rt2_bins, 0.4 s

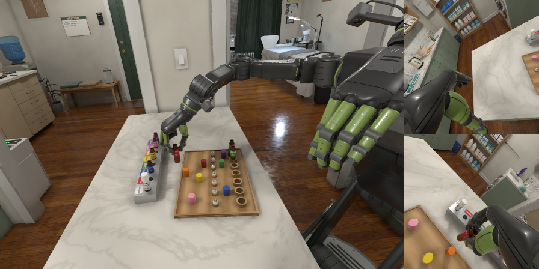R 602 -303 137, 3 0 -100, 99 -11 3, 13, tips 15 33 124, 24 60 125, 5 61 124, -10 42 56, -22 42 51. L 448 129 336, 0 0 -100, -100 0 0, 96, tips 15 12 123, 21 -106 124, 4 -106 125, -13 -107 122, -28 -104 102. Base. Camera 746 290 511, -33 -81 -48, -91 41 -6

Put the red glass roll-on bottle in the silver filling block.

0 192 117 131 128 128 102 255 128 127 128 128 128 128 128 128 128 128 128 128 128 128 128 128 128 128 128 128 128 0 128 128 128 128 128 128 128 128 128 128 128 128 128 128 128 128 128 128
